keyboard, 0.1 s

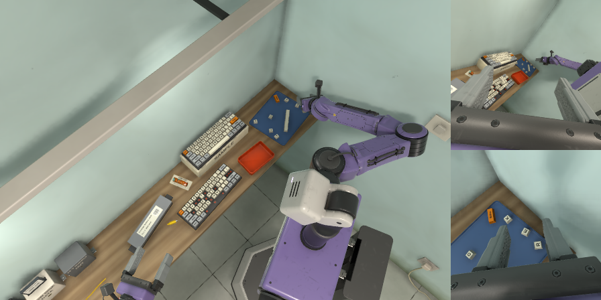R 321 1269 883, -14 68 72, 98 0 19, 50. L -227 991 165, 34 14 93, 88 -41 -26, 94. Base. Camera 1376, -2 89 45, 100 3 0

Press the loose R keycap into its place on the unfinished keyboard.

R> d1 f7 w1 x5
